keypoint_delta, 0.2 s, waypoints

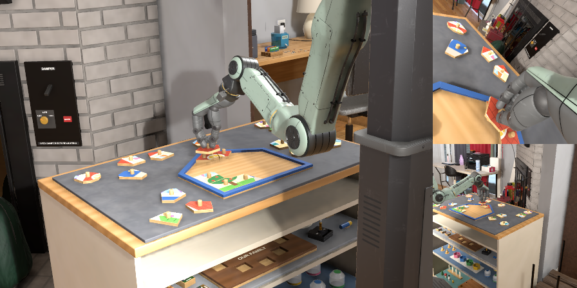R -48 540 1673, 0 100 1, -81 0 59, 3, tips 19 45 149, 31 67 150, 8 67 150, -13 49 76. Base. Camera 615, -1 31 95, 100 5 0

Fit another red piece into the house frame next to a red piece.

R486506471496500502502500495t500502499i500499500m500499499r500499501 B500500500
